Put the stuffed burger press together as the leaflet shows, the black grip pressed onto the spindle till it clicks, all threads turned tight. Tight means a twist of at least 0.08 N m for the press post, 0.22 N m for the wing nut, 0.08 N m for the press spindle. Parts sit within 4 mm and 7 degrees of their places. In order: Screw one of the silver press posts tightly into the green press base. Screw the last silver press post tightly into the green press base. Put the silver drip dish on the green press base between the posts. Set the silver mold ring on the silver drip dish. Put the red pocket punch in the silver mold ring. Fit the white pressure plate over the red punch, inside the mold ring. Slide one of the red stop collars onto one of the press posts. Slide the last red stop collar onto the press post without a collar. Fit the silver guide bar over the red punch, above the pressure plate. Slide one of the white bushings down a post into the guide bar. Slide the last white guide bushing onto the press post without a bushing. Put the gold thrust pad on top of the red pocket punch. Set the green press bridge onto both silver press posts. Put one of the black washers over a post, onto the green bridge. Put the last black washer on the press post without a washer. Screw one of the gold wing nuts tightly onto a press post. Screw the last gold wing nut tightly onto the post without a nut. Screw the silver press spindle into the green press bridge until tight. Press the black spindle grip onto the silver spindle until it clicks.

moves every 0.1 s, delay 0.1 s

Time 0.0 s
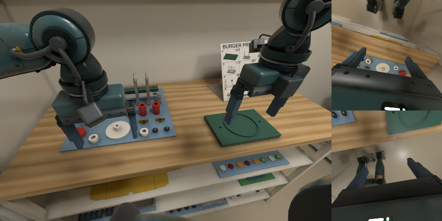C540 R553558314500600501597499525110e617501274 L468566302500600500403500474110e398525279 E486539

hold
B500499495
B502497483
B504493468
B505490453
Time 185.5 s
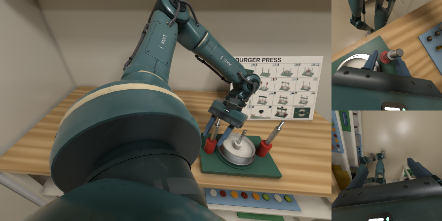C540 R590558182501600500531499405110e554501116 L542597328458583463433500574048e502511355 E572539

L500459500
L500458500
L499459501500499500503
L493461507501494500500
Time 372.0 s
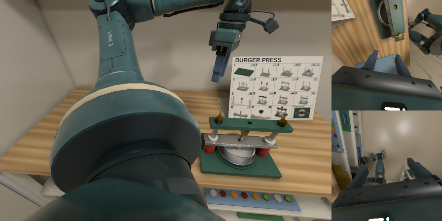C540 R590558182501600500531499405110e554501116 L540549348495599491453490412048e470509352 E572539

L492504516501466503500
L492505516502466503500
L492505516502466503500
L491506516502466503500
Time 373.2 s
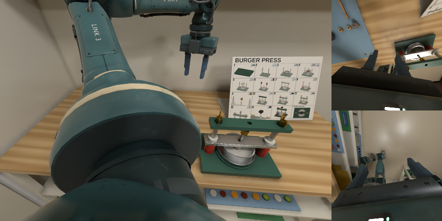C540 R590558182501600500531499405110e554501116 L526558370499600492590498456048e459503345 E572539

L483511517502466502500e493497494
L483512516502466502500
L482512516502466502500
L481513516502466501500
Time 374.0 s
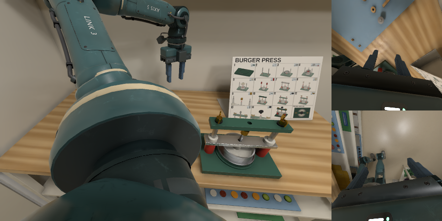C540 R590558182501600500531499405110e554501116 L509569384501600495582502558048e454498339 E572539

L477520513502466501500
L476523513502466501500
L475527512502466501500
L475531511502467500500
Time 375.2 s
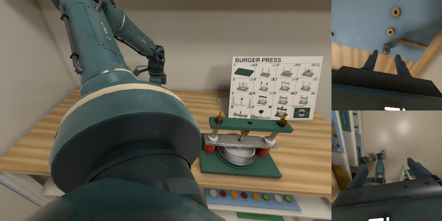C540 R590558182501600500531499405110e554501116 L490599394501600501505499600048e457501342 E572539

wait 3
L501506499
L502513498
L502521498499500499500
L501525500
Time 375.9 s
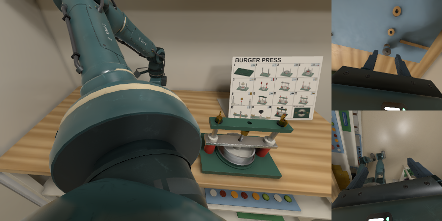C540 R590558182501600500531499405110e554501116 L491602393501600501505499600048e457502344 E572539

L500519501500500500500
L500511500
hold
hold
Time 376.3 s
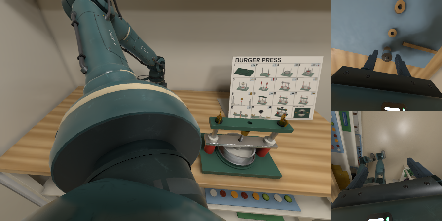C540 R590558182501600500531499405110e554501116 L491610393501600500505500600048e459506347 E572539

L500500500500500500460
L500500500500500500460
L500500500500500500460
L500500500500500500464
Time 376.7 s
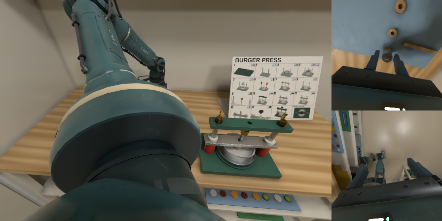C540 R590558182501600500531499405110e554501116 L491610393501600500505500600036e459506347 E572539

hold
hold
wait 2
L500495500
L500489500
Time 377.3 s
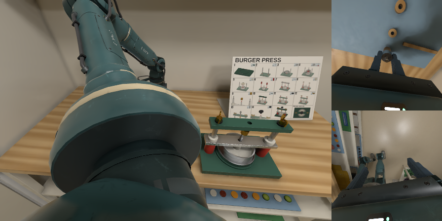C540 R590558182501600500531499405110e554501116 L491610393501600500505500600027e459506347 E572539

L500482500
L500478500
L500481499
L500486500
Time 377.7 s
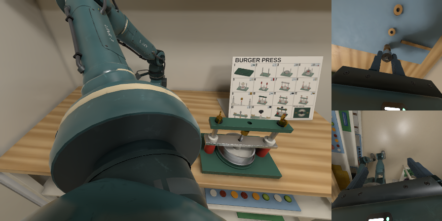C540 R590558182501600500531499405110e554501116 L491602393501600500505500600027e458502344 E572539

L500493500
hold
L500499500
hold
hold
L500500500
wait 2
L503489497500501500500
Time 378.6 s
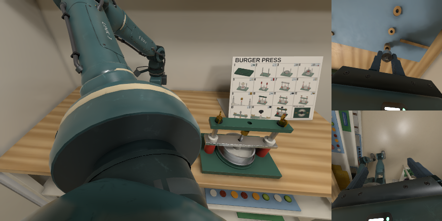C540 R590558182501600500531499405110e554501116 L491599393501600500505500600027e457501343 E572539

L508477493500503500500
L518471484500507500500e497486488
L528470475500511500500e498486487
L533474471500513500500
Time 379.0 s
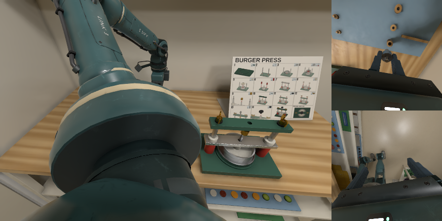C540 R590558182501600500531499405110e554501116 L495591390501600500510500599027e457496339 E572539

L535478469500514500500
L537481468500515500500
L537483468499515500500
L538483467499515500500e508496502
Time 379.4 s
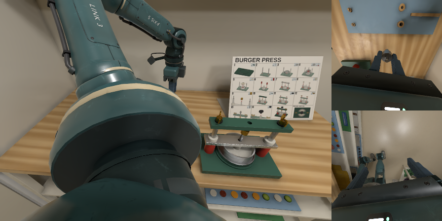C540 R590558182501600500531499405110e554501116 L510581376500600501531499595027e459490335 E572539

L538483467499515500500e504505508
L538484467500515500500e506507510
L537484468500515499500
L537484468500515499500
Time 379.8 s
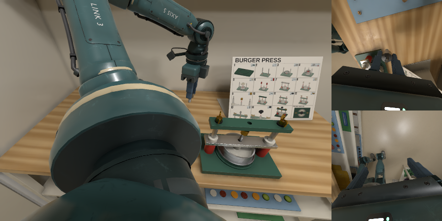C540 R590558182501600500531499405110e554501116 L527574361500600500553500585027e462491337 E572539

L538483467500515500500
L537484467499514500500
L537484467499515499500e529498506
L538485468500515499500e531500507
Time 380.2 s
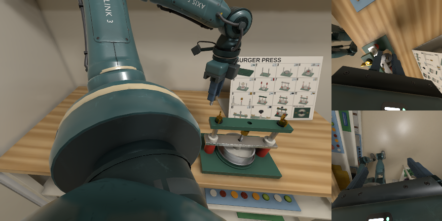C540 R590558182501600500531499405110e554501116 L544567347499600501570500571027e473489339 E572539

L538488468500515499500e535501506
L537496468499514500500e537503505
L535504471499513500500e537507506
L523510482500509499500e526508505
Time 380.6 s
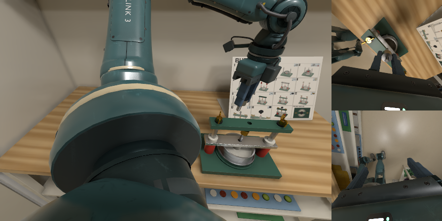C540 R590558182501600500531499405110e554501116 L560562333499600501585500553027e488489342 E572539

L510512493500504499500
L502508498
hold
L500501500
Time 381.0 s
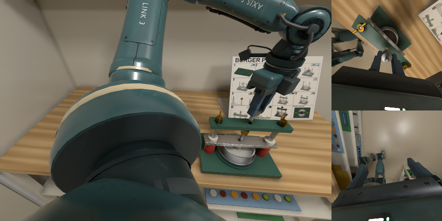C540 R590558182501600500531499405110e554501116 L566566327500600501589500545027e496491343 E572539

hold
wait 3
L500501500
L500503500
L500504500
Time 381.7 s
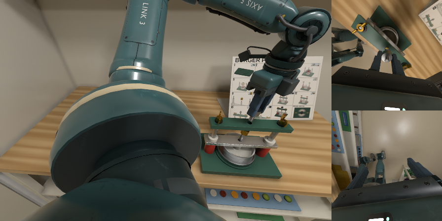C540 R590558182501600500531499405110e554501116 L566567327500600501589500546027e496491343 E572539

L500503500
L500503500
L500503500
L500503500
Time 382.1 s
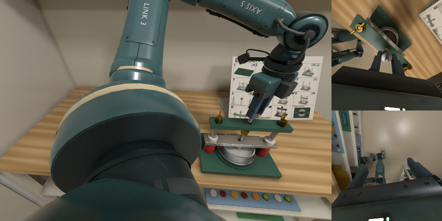C540 R590558182501600500531499405110e554501116 L566568327500600501589500546027e497491343 E572539

L500502500
L500502500
L500502500
hold
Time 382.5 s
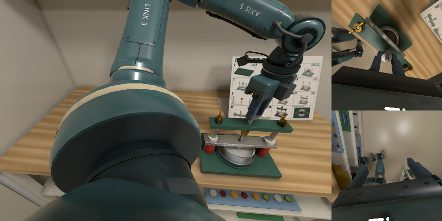C540 R590558182501600500531499405110e554501116 L566570327500600500589500546027e497492344 E572539

hold
L499502500500523500500
L499502500500546500500
L499502501500554500500
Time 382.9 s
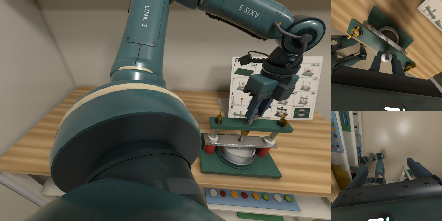C540 R590558182501600500531499405110e554501116 L566570327500600500597500523027e497493345 E572539

L499502500500554500500e498517513
L499501500500555500500
L499501501500555500500
L499501501500555500500
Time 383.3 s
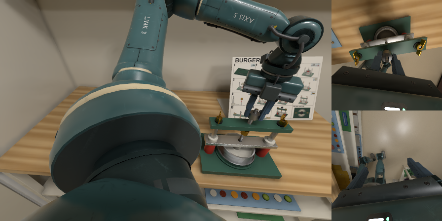C540 R590558182501600500531499405110e554501116 L566570327500600500583500444027e496499349 E572539

L499501501500554499500e499514508
L500501501500554499500
L500501500500554500500
L500501500500554500500e500511505
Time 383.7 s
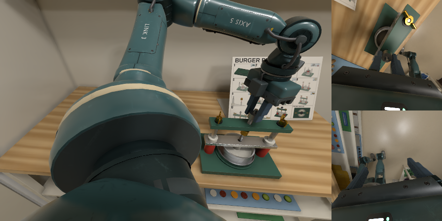C540 R590558182501600500531499405110e554501116 L566570327500600500515500401027e496504352 E572539

L500501500500555500500
L500501501500554500500
L500500500500554500500
L500500500500555500500e501510505
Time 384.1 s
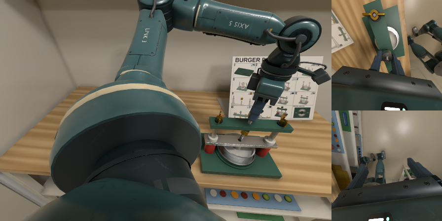C540 R590558182501600500531499405110e554501116 L566570327500600500437500423027e496508354 E572539

L500500500499554500500
L500500500499553500500
L500500500500554500500
L500500500500555500500
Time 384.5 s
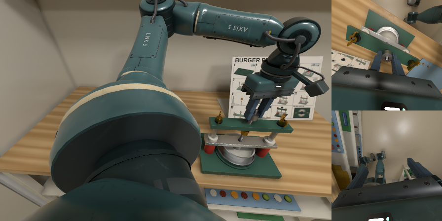C540 R590558182501600500531499405110e554501116 L566571328500600500400500495027e496511356 E572539

L500500500500554500500e501507503
L500500499500554500500
L499500499500554500500
L499500500500553500500e501507502
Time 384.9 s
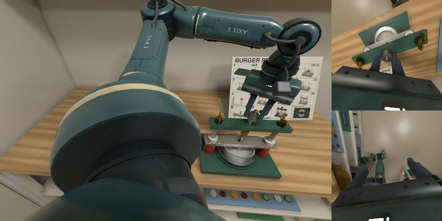C540 R590558182501600500531499405110e554501116 L567571327500600500428500570027e497514356 E572539

L499499500500551501500
L499499500500531500500
L499499500500511500500
hold
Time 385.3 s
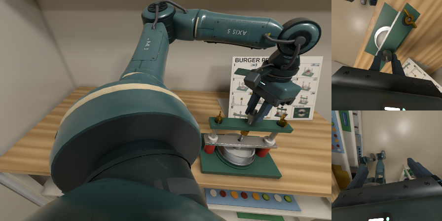C540 R590558182501600500531499405110e554501116 L567571327500600500479500598027e497515357 E572539

L499499500
L499499500500500501511
hold
hold
hold
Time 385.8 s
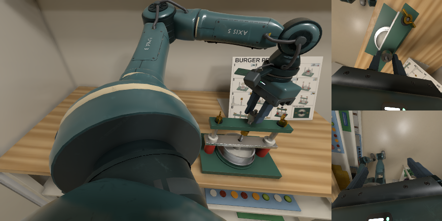C540 R590558182501600500531499405110e554501116 L566571327499600500480500598037e498515357 E572539

L500501500500496500500
L500501500500476500500
L500500500500454500500
L500499500500445500500e499497499
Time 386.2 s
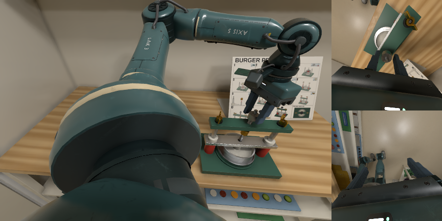C540 R590558182501600500531499405110e554501116 L566571327499600500465500594038e498515357 E572539

L500500500500443500500
L500500501500443500500
L500500500500443500500
L500500500500443500500e498496499
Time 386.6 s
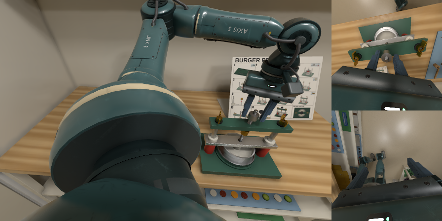C540 R590558182501600500531499405110e554501116 L566571327499600499406500535038e497513356 E572539

L500500500500443500500
L499500500500444500500
L499500499500444500500e498494497
L500500499500444500500
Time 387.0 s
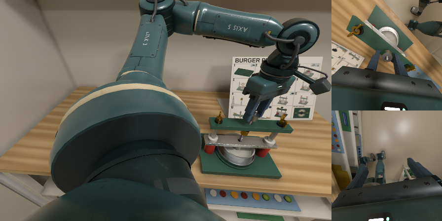C540 R590559182501600500531499405110e554501116 L566571327500600499413499451038e496510355 E572539

L500500500500443500500e500494497
L500499500500443500500
L500500500500444500500
L500500500500444500500e501491495
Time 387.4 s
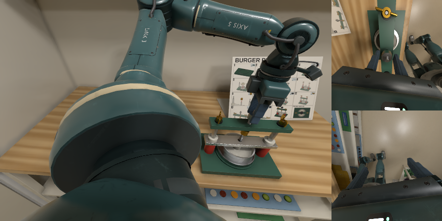C540 R590558182501600500531499405110e554501116 L566571327501600499481499402038e496507354 E572539

L500500499500444500500
L500500499500444501500
L500500500500443501500e502489493
L500500500500444500500
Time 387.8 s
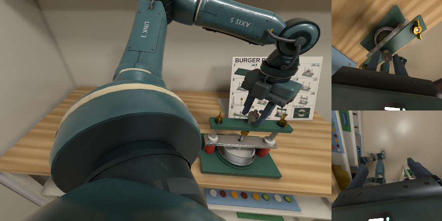C540 R590558182501600500531499405110e554501116 L566571327501600500562500422038e496502351 E572539

L501500500500444500500
L500500499500444500500e502486491
L500500500500444500500
L500500500500443500500
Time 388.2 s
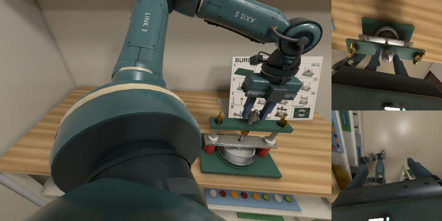C540 R590558182501600500531499405110e554501116 L566571327500600500600500496038e496496348 E572539

L501499500500447500462
L501499500500467500500
L500500500500489500500e501500499
hold
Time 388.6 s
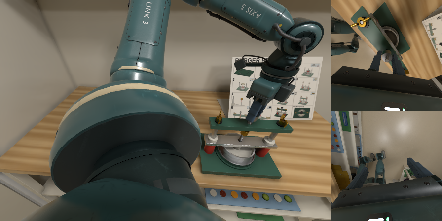C540 R590559182501600500531499405110e554501116 L567571327500600501578499563028e498490343 E572539

L499501500500504501500
L499501500500524501500
L499501500500546500500
L499501500500556500500
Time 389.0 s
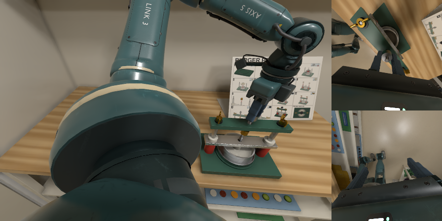C540 R590558182501600500531499405110e554501116 L566571327500600501586500552027e497492344 E572539

L499501500500556500500e498517513
L499501500500557500500
L499501500500556500500
L499501500500556500500e499515509
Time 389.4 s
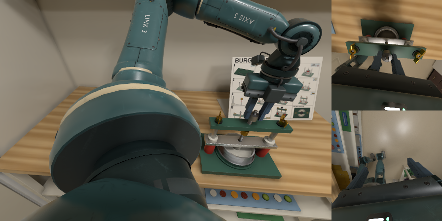C540 R590558182501600500531499405110e554501116 L566571327500600500595500468027e496499349 E572539

L499501500500556500500
L500501501500556500500
L500501500500556500500
L500501500500556500500e500512506
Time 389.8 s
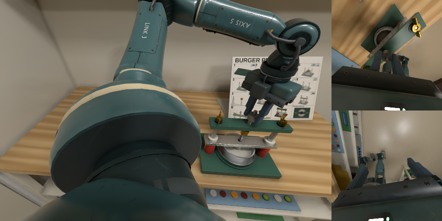C540 R590558182501600500531499405110e554501116 L566571327500600500537500407027e496504352 E572539

L500501501500556500500
L500501500500556500500
L500501500500556500500
L500501500500557500500e501510504
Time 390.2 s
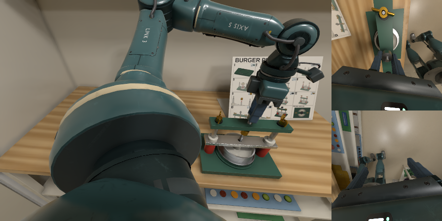C540 R590558182501600500531499405110e554501116 L566571327500600500454500411027e496508354 E572539

L500501500500557500500
L500501500500557500500
L500501500500556500500
L500501500500556500500e501509504
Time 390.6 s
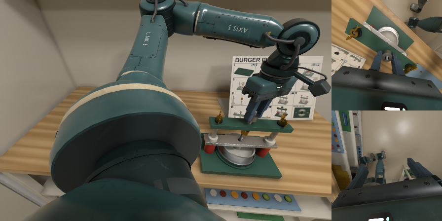C540 R590558182501600500531499405110e554501116 L566571327500600500403500478027e497511355 E572539

L500501500500557500500
L500501500499557500500
L500501499500557500500
L500501499500556500500
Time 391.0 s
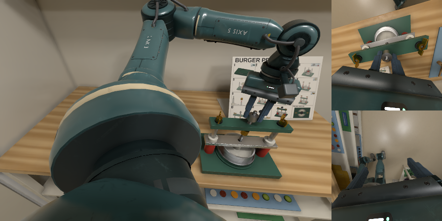C540 R590558182501600500531499405110e554501116 L567572327499600500420500560027e497514357 E572539

L499501500499552500500e501507502
L499501500500532500500
L499500500500512500500
hold
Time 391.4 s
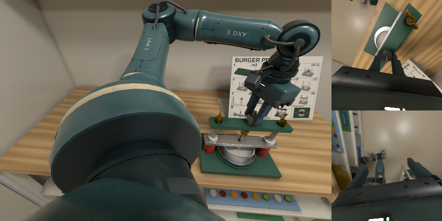C540 R590558182501600500531499405110e554501116 L567572327500600500478500598027e497516357 E572539

hold
L499500500500499500511
hold
L500500500
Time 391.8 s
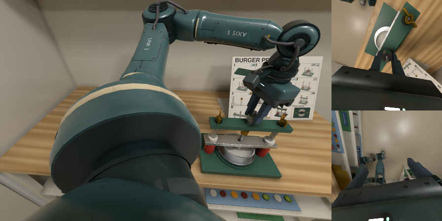C540 R590558182501600500531499405110e554501116 L566572327499600500480500598030e497516357 E572539

hold
L501500500500496500500
L500500500500476500500
L500500500500455500500
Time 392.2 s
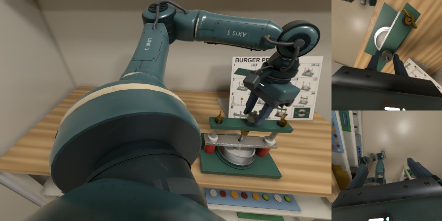C540 R590558182501600500531499405110e554501116 L567572327499600500477500597038e498516357 E572539

L500500500500445500500e499497499
L500500500500444500500
L499500500500444500500
L500499500500443500500e498496499
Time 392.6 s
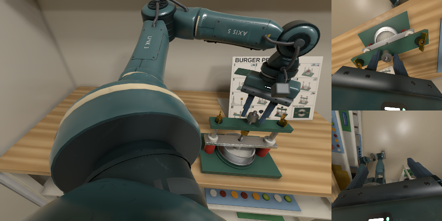C540 R590558182501600500531499405110e554501116 L566572327499600500416500555038e497514356 E572539

L500500500500443500500
L500500500500443500500
L499500500500443500500
L499500500500444500500e498496499
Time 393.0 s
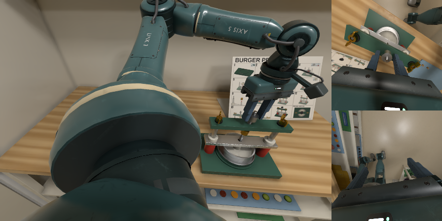C540 R590558182501600500531499405110e554501116 L566572327499600499404499471038e497511355 E572539

L500500500500444500500
L500500500500444500500
L500500499500443500500
L500500499500443500500e499493496
